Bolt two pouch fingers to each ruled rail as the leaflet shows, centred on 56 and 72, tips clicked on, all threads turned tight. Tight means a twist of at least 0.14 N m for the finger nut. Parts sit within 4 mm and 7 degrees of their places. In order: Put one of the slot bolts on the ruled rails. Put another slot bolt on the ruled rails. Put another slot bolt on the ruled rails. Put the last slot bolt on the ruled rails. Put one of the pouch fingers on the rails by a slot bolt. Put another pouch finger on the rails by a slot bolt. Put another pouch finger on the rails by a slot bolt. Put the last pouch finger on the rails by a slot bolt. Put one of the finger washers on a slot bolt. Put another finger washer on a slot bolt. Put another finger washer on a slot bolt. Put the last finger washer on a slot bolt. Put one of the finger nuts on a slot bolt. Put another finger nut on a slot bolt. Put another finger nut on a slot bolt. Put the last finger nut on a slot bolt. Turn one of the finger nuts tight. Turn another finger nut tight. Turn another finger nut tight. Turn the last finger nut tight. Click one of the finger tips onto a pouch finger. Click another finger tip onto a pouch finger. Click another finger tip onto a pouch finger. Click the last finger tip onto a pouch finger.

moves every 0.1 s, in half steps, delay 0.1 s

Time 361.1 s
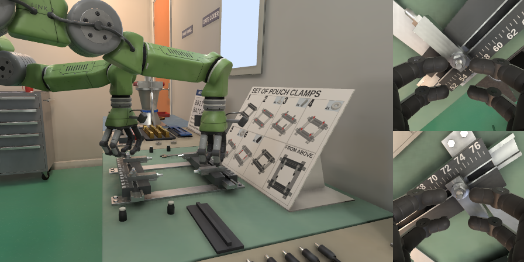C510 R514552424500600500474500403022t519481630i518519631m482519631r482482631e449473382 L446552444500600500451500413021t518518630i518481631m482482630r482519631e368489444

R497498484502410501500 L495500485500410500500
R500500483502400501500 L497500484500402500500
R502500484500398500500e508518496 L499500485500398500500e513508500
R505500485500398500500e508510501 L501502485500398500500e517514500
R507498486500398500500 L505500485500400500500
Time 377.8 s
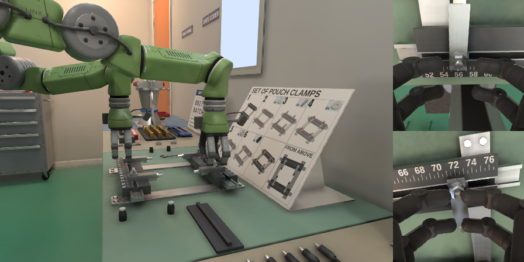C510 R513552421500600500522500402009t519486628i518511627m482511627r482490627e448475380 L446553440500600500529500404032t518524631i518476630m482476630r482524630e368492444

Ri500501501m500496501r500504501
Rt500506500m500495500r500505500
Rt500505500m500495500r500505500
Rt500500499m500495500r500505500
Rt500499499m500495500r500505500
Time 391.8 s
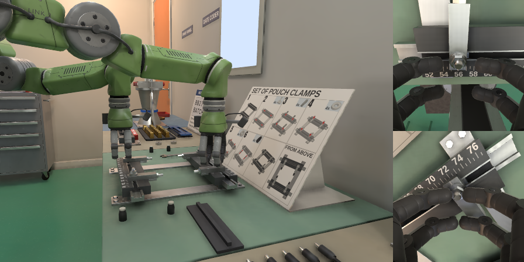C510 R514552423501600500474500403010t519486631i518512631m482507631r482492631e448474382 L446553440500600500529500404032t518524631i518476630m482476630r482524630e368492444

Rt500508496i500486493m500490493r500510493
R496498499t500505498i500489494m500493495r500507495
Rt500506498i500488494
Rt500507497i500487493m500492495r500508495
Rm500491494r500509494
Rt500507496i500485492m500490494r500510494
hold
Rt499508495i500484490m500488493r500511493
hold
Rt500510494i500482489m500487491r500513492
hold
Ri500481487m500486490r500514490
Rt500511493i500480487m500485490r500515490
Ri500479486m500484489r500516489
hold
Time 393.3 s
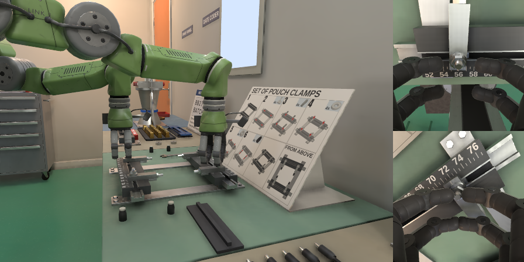C510 R514552423501600500474500403007t519488631i518511632m482505630r482494630e448474382 L446553440500600500529500404032t518524631i518476630m482476630r482524630e368492444

Rt500513492i500478485m500483488r500517488
R498500499i500477484m500482487r500518487
hold
Rt500514491i500476483m500481486r500519486
Rt500514490i500475481m500480485r500520485
hold
Rt500515489i500474480m500480484r500520485
hold
Rt500516489i500473479m500479483r500521484
Rt500516488i500472478m500478482r500522483
hold
Rt499517488i500471477m500477481r500523482
Rt499518487i500470476m500476480r500523481
hold
R496500499t500519486i500469474m500475479r500524480
Ri500469473m500475478r500525479
hold
Rt500520484i500468471m500474476r500526477
hold
Rt499521484i500467470m500473475r500527476
hold
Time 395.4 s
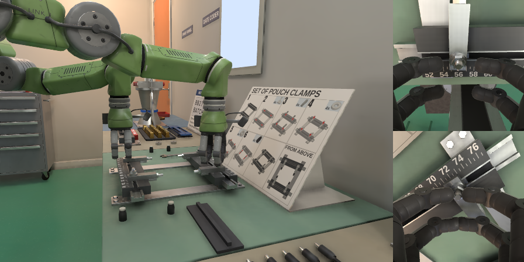C510 R514552423501600500475500403007t520488630i518511632m482505629r482495629e448474382 L446553440500600500529500404032t518524631i518476630m482476630r482524630e368492444

Rt499512493i500480487m500484489r500516489
Rt501501499i500499500m500499500r500501500
R496500499t502499500i500501500m500501500r500499500
R496500499t501498500i500502500m500501500r500499500
Rt500497500i500503500m500501499r500499499
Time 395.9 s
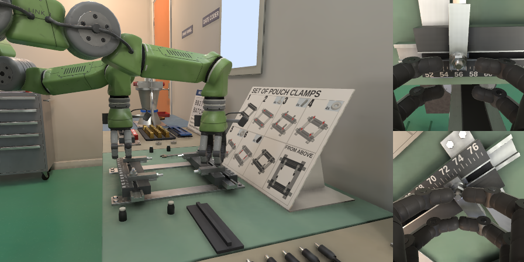C510 R514552423501600500474500403008t519488631i518512632m482507630r482493630e448474382 L446553440500600500529500404032t518524631i518476630m482476630r482524630e368492444

Rt500496500i500503500m500502499r500498499
Rt500491500i500508499m500512500r500489500
Rt500488500i500511499m500516501r500484501
Rt499492500i500509499
Rt499498500
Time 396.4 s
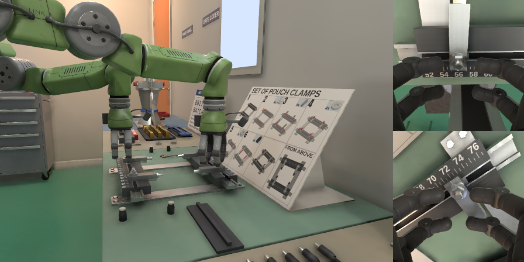C510 R514552424500600500474500403025t519478631i518519631m482516630r482484630e448474382 L446553440500600500529500404032t518524631i518476630m482476630r482524630e368492444

hold
Rt500501500
Rm500501500
hold
hold
Ri500499500
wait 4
Rt500505500i500495500m500495500r500505500
hold
Rt500500499i500499500m500499500r500501500
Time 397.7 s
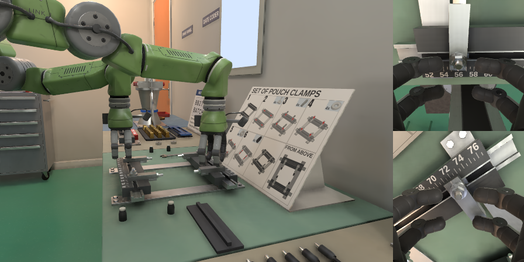C510 R514552424500600500474500403030t519477631i518523631m482523631r482477630e448474382 L446553440500600500529500404032t518524631i518476630m482476630r482524630e368492444

Rt500505497i500491496m500491496r500508496
Rt500499500i500499500m500498500r500501500
Rt500502499i500494498m500495498r500505498
Rt500507497i500488494m500488494r500512495
Rt500501501i500502501m500502501r500498501
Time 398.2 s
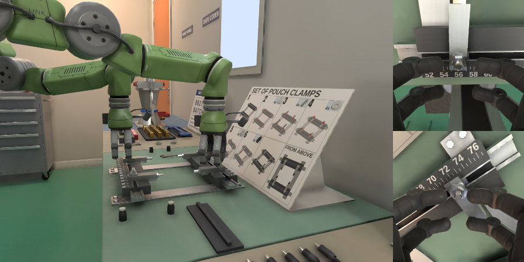C510 R514552424500600500474500403020t519481630i518516629m482516629r482483629e448474382 L446553440500600500529500404032t518524631i518476630m482476630r482524630e368492444

R496500499r500495503
R496502499t500496503i500509504
Ri500504502
R497500497500502500500
hold
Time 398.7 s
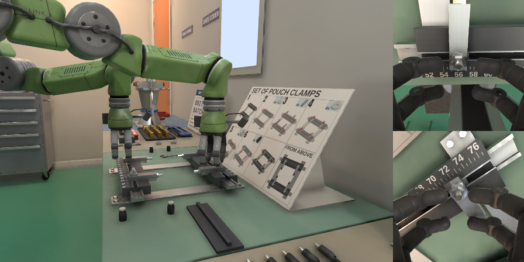C510 R514552424500600500474500403020t519482631i518518630m482518630r482482630e448474382 L446553440500600500529500404032t518524631i518476630m482476630r482524630e368492444

hold
hold
R496500499500498500500t500507500i500495500m500495500r500505500
R496500499500496500500
Ri500494500r500505500
Rt500503499i500494499m500495500r500505500
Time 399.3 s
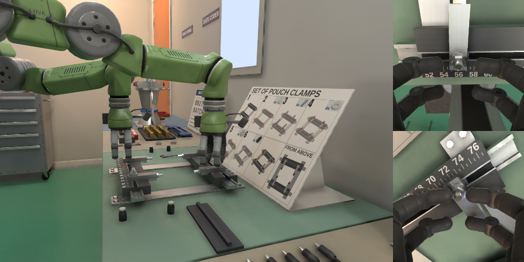C510 R514553423500600500475500403012t519487631i518515631m482514630r482485630e449474382 L446553440500600500529500404032t518524631i518476630m482476630r482524630e368492444

Rt500498499i500494499m500495500r500505500
Ri500500499m500495500r500505500
Rt500498500m500495500r500505500
Rm500495500r500505500
R496498499t500501500i500499500m500499500r500501500
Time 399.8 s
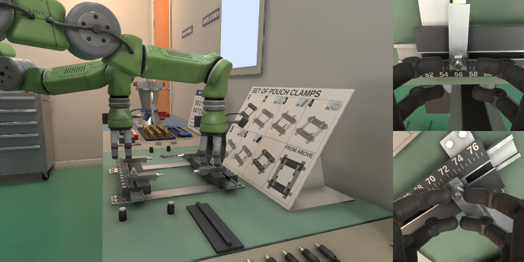C510 R514553423500600500475500403011t519486630i518513630m482508630r482492631e449474382 L446553440500600500529500404032t518524631i518476630m482476630r482524630e368492444

R496498499t500511494i500484491m500486490r500514490
R496498499t500521486i500471478m500474477r500527476
Rt500520486i500471477m500473476r500527476
Rt500520485i500469475r500527477
Rt499520485i500468474m500473477r500527476
Rt499521484i500468473m500472476r500528475
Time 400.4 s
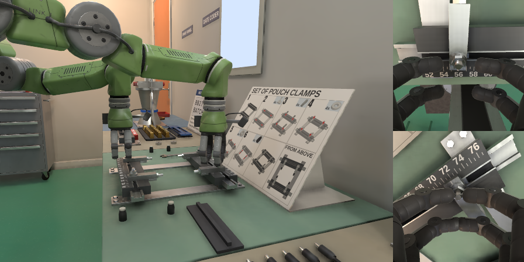C510 R514552423500600500475500403007t519489630i518512631m482505629r482495629e449474382 L446553440500600500529500404032t518524631i518476630m482476630r482524630e368492444

Ri500467472
Rt500522483i500467471m500471475r500529474
Rt500522482i500466469m500471473r500529473
Rt501518487i500472478m500476481r500524481
Rt501507496i500489495m500491495r500510495
Rt501500500i500500501m500499500r500501500
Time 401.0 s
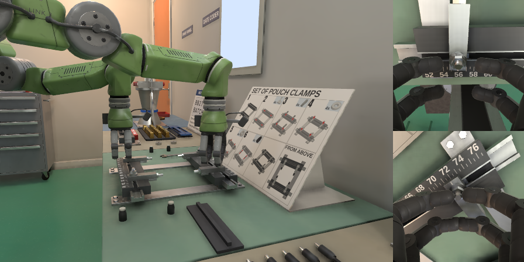C510 R514552423500600500475500403007t517488631i518512631m482505629r482495629e449474382 L446553440500600500529500404032t518524631i518476630m482476630r482524630e368492444

Rt500499500i500501500m500501500r500499500
Rt500497499i500502500m500501499r500498499
Rt500497500i500503500m500502499r500498499
R496500499t500494500i500507500m500507500r500494500
Rt500490500i500511499m500514500r500487500
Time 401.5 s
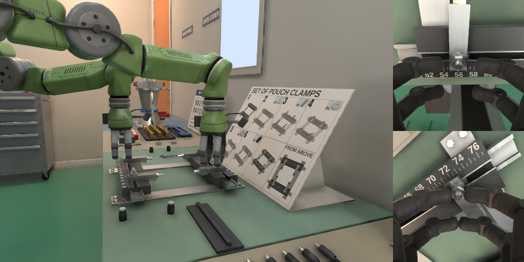C510 R513552423500600500475500403011t518486630i518513631m482507629r482492630e449474382 L446553440500600500529500404032t518524631i518476630m482476630r482524630e368492444

Rt500490500m500515501r500485501
Rt500494500
hold
hold
Rt500501500
hold
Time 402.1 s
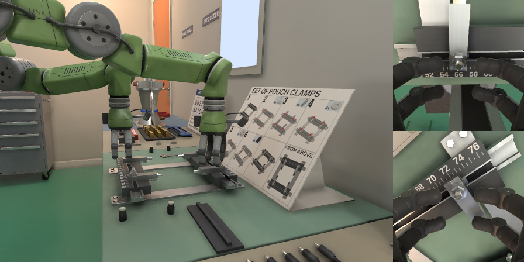C510 R514552424500600500475500403033t518475631i518524630m482523630r482476631e448474382 L446553440500600500529500404032t518524631i518476630m482476630r482524630e368492444

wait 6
Rt500505500i500495500m500495500r500505500
hold
Ri500495500
R497500497t500504498i500492497m500493497r500508497
Rt500499500i500499500m500499500r500501500
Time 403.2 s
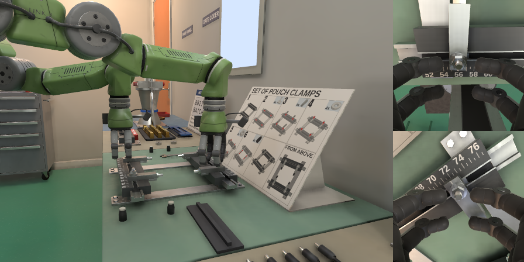C510 R514552424500600500475500403023t518481631i518520630m482519630r482480631e449474382 L446553440500600500529500404032t518524631i518476630m482476630r482524630e368492444

Rt500501499i500495498m500495498r500505498
Rt500499501i500502502m500503502r500497501
Ri500502501
Rt500502501i500499502m500499502r500501502
R496500499t500505501i500496501m500496501r500504501
Rt500505500i500495500m500495500
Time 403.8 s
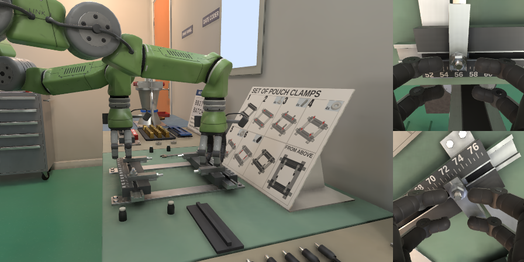C510 R514552423500600500475500403019t518482630i518517630m482518631r482482630e449474382 L446553440500600500529500404032t518524631i518476630m482476630r482524630e368492444

R496500499t500505500i500494500m500494500r500505500
Rt500504500i500494500m500494500r500505500
Rt500498500i500499500m500495500r500505500
R496500499i500500499m500494500r500505500
Rm500495500r500505500
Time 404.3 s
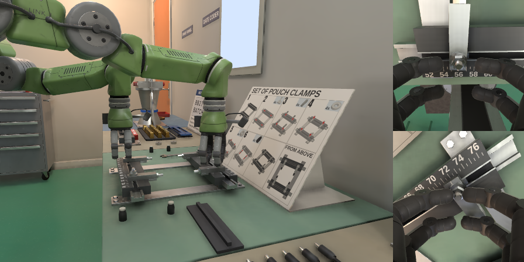C510 R514552423500600500475500403009t518487631i518512632m482509631r482490631e449474382 L446553440500600500529500404032t518524631i518476630m482476630r482524630e368492444

Rt500504498i500493497m500495497r500505497
Ri500493497
R496498499t500505498i500492497m500496496r500504496
hold
Rr500504498
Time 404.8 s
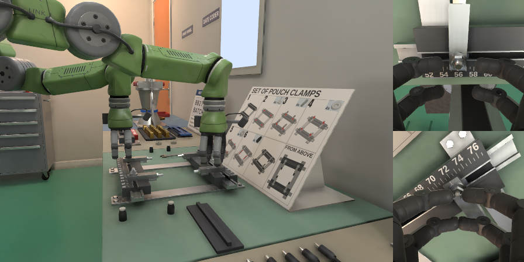C510 R514552423500600500475500403008t518488630i518511631m482506630r482493630e449474382 L446553440500600500529500404032t518524631i518476630m482476630r482524630e368492444

Ri500492496m500495498r500505498
Rt500504498i500491495m500494497r500506497
hold
Rt500505497i500489494m500493496r500507496
hold
Rt500506497i500488493m500491495r500509495
hold
Rt500507496i500486492m500490494r500510494
hold
Rt500508496i500484491m500488493r500512493
Rt500509495i500484490m500488492r500512492
R496498499
Rt501510494i500482488m500486490r500514491
hold
Rt500511493i500481487m500485489r500515490
hold
Rt500512493i500479486m500484489r500517489
Rt500512492i500479485m500483488r500517488
hold
Rt500513491i500477483m500482486r500518487
hold
Rt500514490i500476482m500481485r500519486
hold
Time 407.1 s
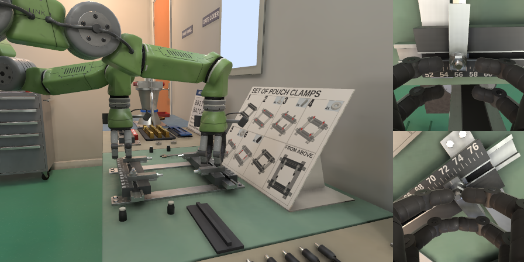C510 R514552423500600500475500403007t518488630i518511631m482505629r482495629e448474382 L446553440500600500529500404032t518524631i518476630m482476630r482524630e368492444

Rt500515490i500475481m500480484r500520485
Rt500516489i500474480m500479483r500521484
hold
Ri500473478m500478482r500522483
Rt500517488m500477481r500522482
Ri500472477r500523482
Rt500518487i500471476m500476480r500523481
hold
Ri500470475m500475479r500525480
Rt501519486i500470474m500475478r500525479
Ri500469473m500474477r500526478
R496500501t500520485i500469472
Ri500468472m500473476r500527477
Rt499521484i500468471m500473475r500527476
